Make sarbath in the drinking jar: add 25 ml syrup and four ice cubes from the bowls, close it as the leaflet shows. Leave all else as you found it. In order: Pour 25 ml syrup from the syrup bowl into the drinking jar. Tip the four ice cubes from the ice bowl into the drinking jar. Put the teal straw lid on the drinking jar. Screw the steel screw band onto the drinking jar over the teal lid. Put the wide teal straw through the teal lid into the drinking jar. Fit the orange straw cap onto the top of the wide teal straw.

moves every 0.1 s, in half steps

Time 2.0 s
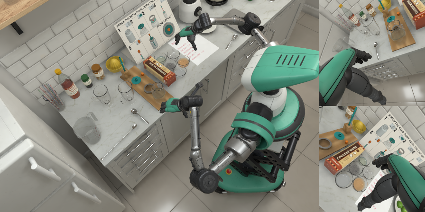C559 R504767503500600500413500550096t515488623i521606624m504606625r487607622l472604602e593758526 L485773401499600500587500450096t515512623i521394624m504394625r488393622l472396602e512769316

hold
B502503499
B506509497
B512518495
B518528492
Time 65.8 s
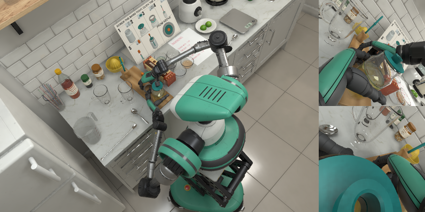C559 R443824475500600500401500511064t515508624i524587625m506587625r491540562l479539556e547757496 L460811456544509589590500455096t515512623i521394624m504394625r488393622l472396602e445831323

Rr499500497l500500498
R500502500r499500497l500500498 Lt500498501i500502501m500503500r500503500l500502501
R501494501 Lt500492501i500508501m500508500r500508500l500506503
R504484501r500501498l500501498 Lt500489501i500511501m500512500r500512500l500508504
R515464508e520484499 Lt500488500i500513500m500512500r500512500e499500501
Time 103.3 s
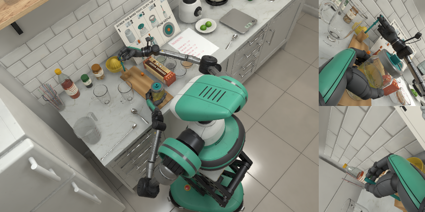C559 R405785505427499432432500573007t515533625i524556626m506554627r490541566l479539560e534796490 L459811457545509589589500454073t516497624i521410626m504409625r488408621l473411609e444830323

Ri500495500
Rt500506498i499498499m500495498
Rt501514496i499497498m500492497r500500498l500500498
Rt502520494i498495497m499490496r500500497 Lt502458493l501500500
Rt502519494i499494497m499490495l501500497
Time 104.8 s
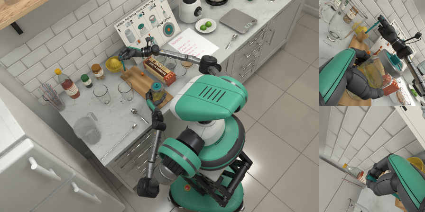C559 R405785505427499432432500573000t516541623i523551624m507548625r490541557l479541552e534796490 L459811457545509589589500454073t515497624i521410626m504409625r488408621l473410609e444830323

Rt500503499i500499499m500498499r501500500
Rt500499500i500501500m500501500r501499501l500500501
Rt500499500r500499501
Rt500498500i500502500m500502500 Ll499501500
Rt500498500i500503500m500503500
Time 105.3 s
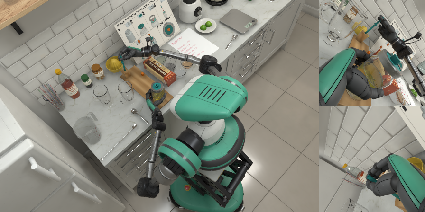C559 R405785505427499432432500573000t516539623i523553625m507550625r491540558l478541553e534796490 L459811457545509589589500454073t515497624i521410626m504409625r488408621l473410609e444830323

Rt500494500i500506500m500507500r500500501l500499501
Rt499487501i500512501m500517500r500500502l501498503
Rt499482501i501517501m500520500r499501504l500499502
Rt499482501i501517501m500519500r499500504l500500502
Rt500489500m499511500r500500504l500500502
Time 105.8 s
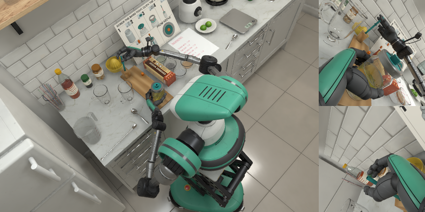C559 R405785505427499432432500573034t515522624i524571626m507571625r490541562l478540555e534796490 L459811457545509589589500454073t515497624i521410626m504409625r488408621l473411609e444830323

Rt500495500r500501503
Rt500499500r500500502l500500502
Rm500501500r500500502l500500502
hold
hold
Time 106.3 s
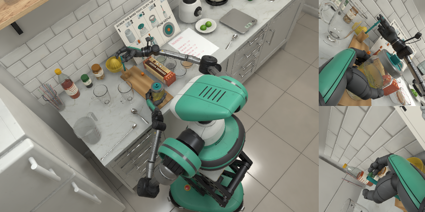C559 R405785505427499432432500573044t515517624i524576626m506576625r490541565l478539558e534796490 L459811457545509589589500454073t515497624i521410626m504409625r488408621l473411609e444830323

R503498500l501500501
R507498507
R513500512
R516500515
R516498515
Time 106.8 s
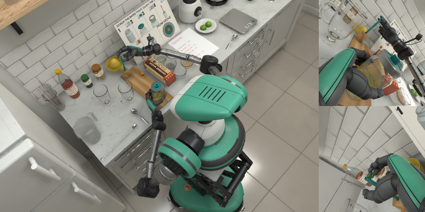C559 R407785507427499432432500573044t515517624i524576626m506576625r490541566l479539559e536797490 L459811457545509589589500454073t515497624i521410626m504409625r488408621l473411609e444830323

R513498512 Lt504458493
R510500509
hold
hold
hold
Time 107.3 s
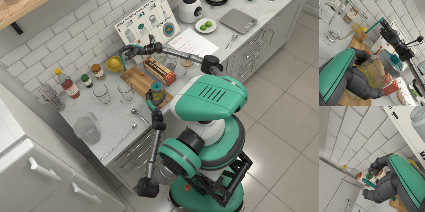C559 R409785510427499432432500573044t515517624i524576626m506576625r490541566l479539559e537797490 L459811457545509589589500454073t516497624i521410626m504409625r488408621l473411609e444830323

R498498496t500505500i500494500m500495500
R495498493503500500500
R490498491t500505500i500494500
R488498489t500504500i500494500m500495500
R491498489t500504500i500494500
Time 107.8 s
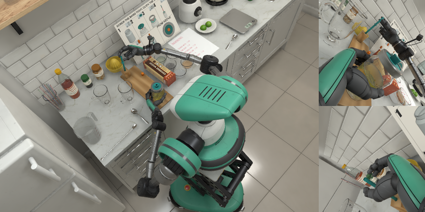C559 R407785508427500432432499573032t515522624i524569626m506571625r490541566l479539559e536797490 L459811457545509589589500454073t516497624i521410626m504409625r488408621l473411609e444830323

R494498492t500504500i500494500m500495500
R497500495t500504500i500494499m500495500
R499500499t500504500i500494499m500495500
Rt500504500i500494500m500495500 Lt502458493i499521499l499499500
Rt500504500m500495500
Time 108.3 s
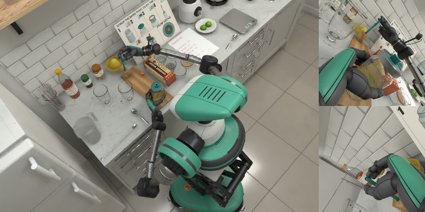C559 R406785507427500432432499573018t515528624i524559625m506563625r490541566l479539559e535797490 L459811457545509589589500454073t516497624i521410626m504409625r488408621l473411609e444830323

Rt500505500i500496500m500495500
Rt500505500i500494500m500495500
Rt500505500i500494500m500495500
Rt500505500i500495500m500495500
Rt499500500i499499499m500495500
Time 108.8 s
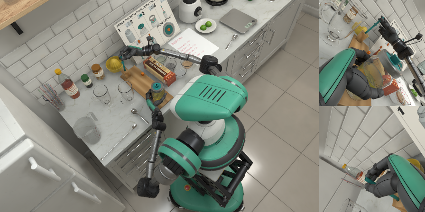C559 R406784507427500432432499573006t515533625i525554626m506556625r490541566l479539559e535797490 L459811457545509589589500454073t515497624i521410625m504409625r488408621l473410609e444830323

Rt500500499m500495500
Rt500507498i499495499m500499499
Rt501515496i499493498m500497498r500500498l500500499
Rt502520494i498490497m499495496r500500497l500500497
Rt502519494i497490496m499493496
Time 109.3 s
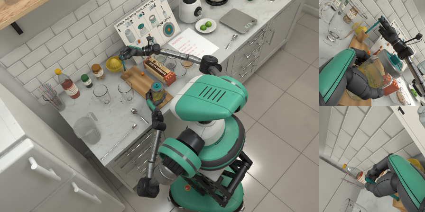C559 R406784507427500432432499573003t515535624i524552626m506554625r490541564l479540558e535797490 L459811457545509589589500454073t515497624i521410625m504409625r488408621l473410609e444830323

Ri497489496m499492496r500500497
Rr500500497l501501498
Rl501501498
R501494501t502518494r500500497l501501498
R501486501l500500498
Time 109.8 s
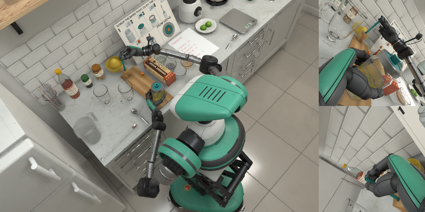C559 R406784507427500432432500573002t515535625i525552626m506553625r490540560l479540554e535796490 L459811457545509589589500454073t515497624i521410625m504409625r488408621l473410609e444830323

R503472500m500493497r500501497l500500498
R501462499
R501450499l500501498
R503444497r499501498 Ll500501500
R511440491500498500500
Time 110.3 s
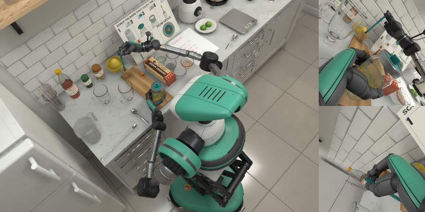C559 R407774507427500432432499573002t515535625i525552626m507553625r490541557l479541552e536791492 L459811457545509589589500454073t515497624i521410625m504409625r488408621l473410609e444830323

R520442480500496500500
R536444468500494500500 Ll500503501
R552448453500492500500
R567450439500488500500
R578450427500486500500e579466511
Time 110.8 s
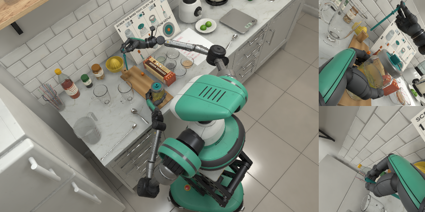C559 R417759496431500427427500569002t515535625i525551626m507553625r490542556l478541551e548783496 L459811457545509589589500454073t515497624i521410625m504409625r488408621l473411609e444830323

R585452423500486500500
R586454421500486500500 Ll501501500
R586458421501484499500
R586462418501484499500
R586472418500484500500 Ll500502501
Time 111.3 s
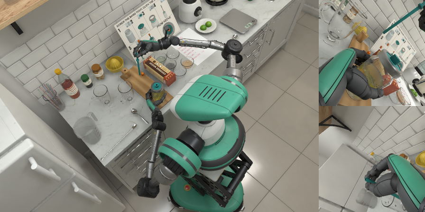C559 R440748476440501420420500560002t515535624i525551626m507553625r490542556l478541551e569775495 L459811457545509589589500454073t515497624i521410625m504409625r488408621l473411609e444830323

R583480421500484500500
R574490432500486500500
R559498443500488500500 Ll500501500
R541502459
R525504474501494501500
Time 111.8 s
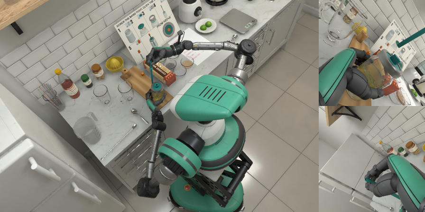C559 R458746459448500415415501552002t515535624i525551626m507553625r490542556l478541551e585772490 L459811457545509589589500454073t515497624i521410625m504409625r488408621l473411609e444830323

R513502488
hold
hold
hold
R499500499500500497500
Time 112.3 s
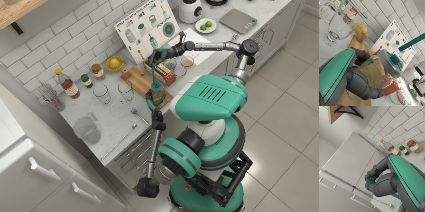C559 R460747457449501414414500551002t515535624i525551626m507553625r490542556l478541551e586772489 L459811457545509589589500454073t516497624i521410625m504409625r488408621l473411609e444830323

R497502500500500494500t503519493i497491496m499492495r500501500
R496504502502500491500
R495506503502500489500
R496506502502500489500t501512496m499497499
R497504500501500493500
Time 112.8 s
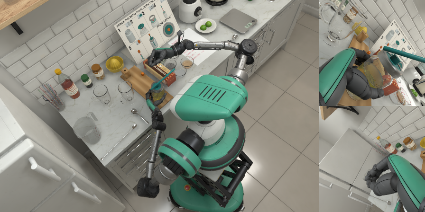C559 R459748458450505414414506551000t515542622i524549625m506549622r490543556l478541551e585772490 L459811457545509589589500454073t516497624i521410626m504409625r488408621l473411609e444830323

hold
R500500500501500499500m500496498
Rt502511495
R500500500
Rt502510496i498494498m500497499r500501499l500501499 L500500500500500500500
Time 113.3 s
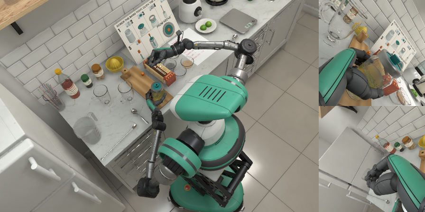C559 R458748458450507414414507551000t515543622i524549625m506550623r490543556l478541551e584772490 L459811457545509589589500454073t516497624i521410625m504409625r488408621l473411609e444830323

Rt500501500i499498500m500501501r500501498l500501498
R501498499t500498501i499500500m500502502r500501500l501500500
Rt500499500m500502501r500499502l501499502
Rm500501500r500498504l501498504
Rt501502500i500498500
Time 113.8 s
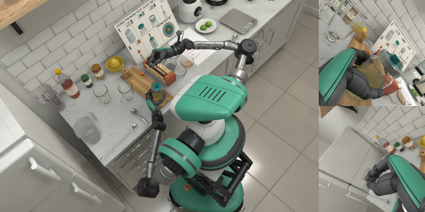C559 R458748458450507414414507551000t515540623i523550625m506552624r490542557l479541552e584772490 L459811457545509589589501454073t516497624i521410625m504409625r488408621l473411609e444830323

Rr500499502l500499502
Rr500500501l500500501
Rr500500501
Rm500499500
hold
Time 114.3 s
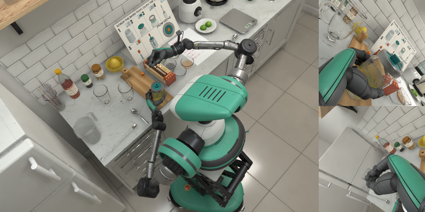C559 R458748458450507414414507551000t515541624i524550625m506552624r490541560l478540554e584772490 L459811457545509589589501454073t516497624i521410625m504409625r488408621l473411609e444830323

hold
hold
hold
hold
hold
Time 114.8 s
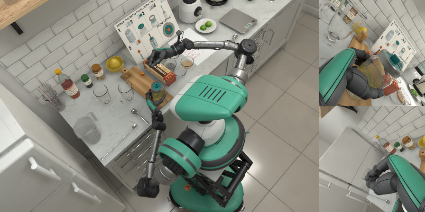C559 R458748458450507414414507551000t515541624i524550625m506551624r490541560l478540554e584772490 L459811457545509589589501454073t516497624i521410625m504409625r488408621l473411609e444830323

hold
hold
hold
hold
hold
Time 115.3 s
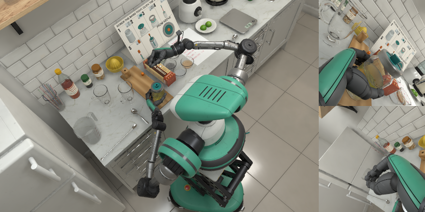C559 R458748458450507414414507551000t515541624i524550625m506551624r490541560l478540554e584772490 L459811457545509589589501454073t516497624i521410625m504409625r488408621l473411609e444830323

Lt501460494i500519499r500506500l499499500
R494502500504500498500t500496501i501505501m500506502r500500501l501500501 Lt500480500i500509500m500505500r500503500
R489506501510500495500t499475504i502526504m501521505r500500502l500500502 Lt500501500i499500500m500500501r500499500l501500500
R480510498516500491500t500455501i503546501m500542503l500500503 Li500499500m500499500l501500500
R472514499523500486500t500453498i500545499m500543500r500500502l500500503 Lt501501500i500498500m500498500r500498500l500499500
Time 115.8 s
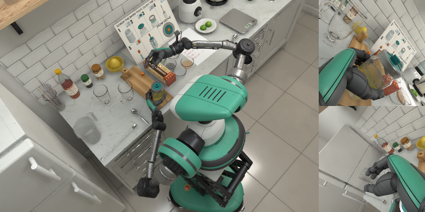C559 R456750458450514414414507551037t514520628i526573629m507571629r490541562l478540556e581772492 L459811457545509589589501455077t515500624i521409625m504408626r488407621l473410609e444830323

R463518499530502481500i498533495r500500502 Lt501501500i500498500m500498499r500498500l500498499
R456522498534502480500i497516496m500518496r500500502 Lt501502500i500497500m500497500r500496500l500497499
R453522499537502479500m500509498r500500502l500500501 L500498497t500509500i500491500m500492500r500492500l499492497
R452524497538502478500l500499501 L497498495t499511499i500489499m500488500r500489500l498486493
R453524496538502478500 L494496486t499508499i500492499m500492500r500493500l499489495
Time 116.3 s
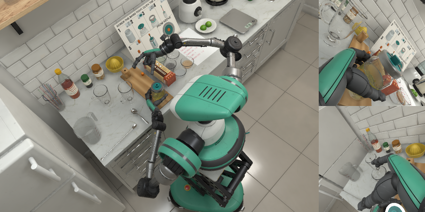C559 R445757458456548424416507554096t515488623i524605625m507606625r490541564l478540559e563770497 L459811456545509589589500455095t516509624i521399625m504399625r487398621l473403606e444829323

R453524496538502478500r500499501 L489494477
R453524496538502478500l501500501e422464498 L484492464
R451526494538502478500r500499501 L480490456t500499500
R453526493538502478500 L477488450
R453526493538502478500 L476486449
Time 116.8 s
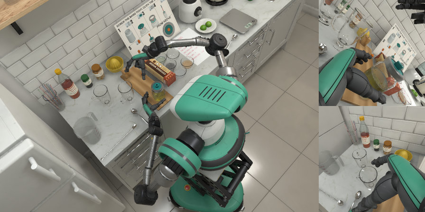C559 R433765458469579447418505557096t515488623i524605625m507606625r490540566l479539560e543762496 L454809447545509589589500455096t515510623i521396625m504396625r487396621l472397603e441824312

R451526494538502478500 L477488453e490458445
R450526493538502478500 L479490460e491462452
R450528493538502478500 L486492471e497472468
R451530494538502478500 L492498482
R454530494537502479500 L497496492
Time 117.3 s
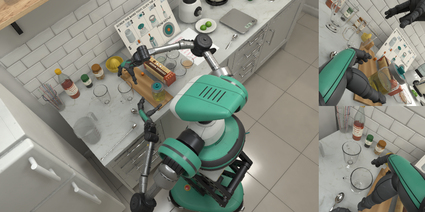C559 R420774458487597478419503559096t515488623i524605625m507606625r490540566l479539560e522752487 L450806437545509589589500455096t515510623i521396625m504396625r487396621l472397603e440816301

R457530494533500481500
R466532494526500486500
R474534496521500489500
R486530498511500494500
R494526500505500497500
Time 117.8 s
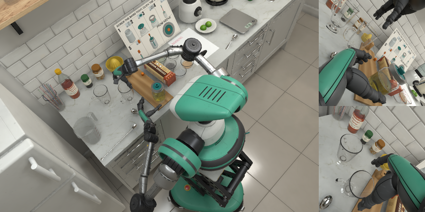C559 R413782457500600499420500559096t515488623i524605625m507606625r490540566l479539560e510750479 L449806437545509589589500454096t515510623i521396625m504396625r487396621l472397603e440816301

R500520500 L501500501
R501512499
R500506500
hold
hold
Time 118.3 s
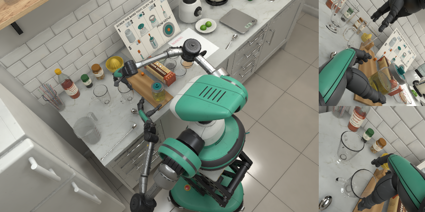C559 R412785458500600500420500559096t515488623i524605625m507606625r490540566l479539560e509751479 L449806437545509589589500454096t515510623i521396625m504396625r487396621l472397603e440816301

hold
hold
hold
hold
hold
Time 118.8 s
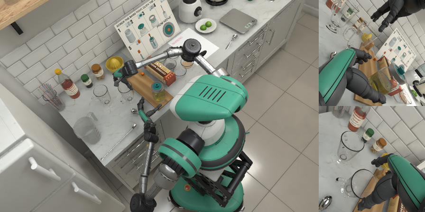C559 R412785458500600500420500559096t515488623i524605625m507606625r490540566l479539560e509751479 L449806437545509589589500454096t515510623i521396625m504396625r487396621l472397603e440816301

hold
hold
hold
R501504501
R503512503
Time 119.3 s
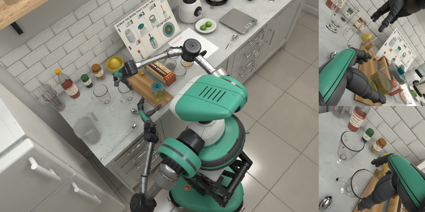C559 R412786458500600500420500559096t515488623i524605625m507606625r490540566l479539560e509751479 L449806437545509589589500454096t515510623i521396625m504396625r487396621l472397603e440816301

R503524503
R503532503
R502534504
R500534503
R500528500
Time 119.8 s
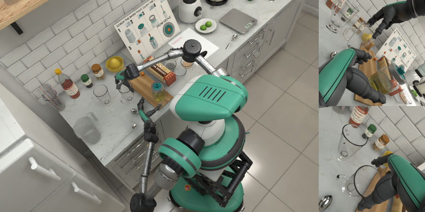C559 R413794458500600500420500559096t515488623i524605625m507606625r490540566l479539560e510754481 L449806437545509589589500454096t515510623i521396625m504396625r487396621l472397603e440816301

R501518499
hold
R500502500
hold
hold
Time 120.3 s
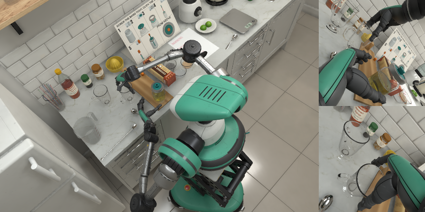C559 R413796458500600500420500559096t515488623i524605625m507606625r490540566l479539560e510755481 L449806437545509589589500454096t515510623i521396625m504396625r487396621l472397603e440816301

hold
Rt500509501i500495501m500495500
Rt500515501i500489501m500489500
Rt500515501i500489500m500488500
Rt500512500i500504499m500488500
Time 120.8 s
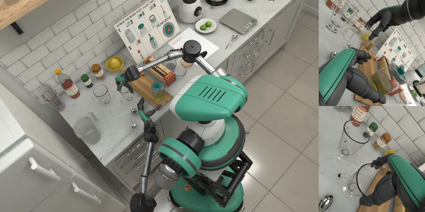C559 R413796458500600500420500559081t515500624i523595626m507597625r490540566l479539560e510755481 L449806437545509589589500454096t515510623i521396625m504396625r487396621l472397603e440816301

Rt500498500m500489500
Rt501512501i500494501m500497500r500500499l500500499
Rt501527499i499483502m500491500r500500497l500500497
Rt502542494i499477501m500487498
Ri499485501m499484498r500500497
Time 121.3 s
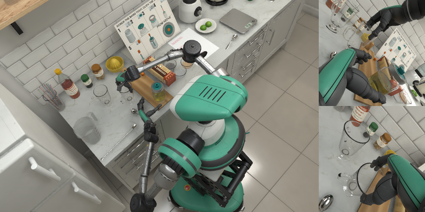C559 R413796458500600500420500559074t515504625i523594626m506593626r490540563l479540558e510755481 L449806437545509589589500454096t515510623i521396625m504396625r487396621l472397603e440816301

Rt503539494i499485501m499482498r500500497l501500498
Rt503538494i499484501l501501498
Rr500500497l501501498
Rr500500497l500500498
hold
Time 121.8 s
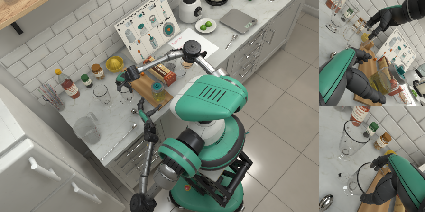C559 R413796458501600500420501559073t515505625i523594626m506593625r490540560l479540555e510755481 L449806437545509589589500454096t515510623i521396625m504396625r487396621l472397603e440816301

Rm500482498r500501497l500500498
hold
hold
R500496500r499501499l500501498
R500492500
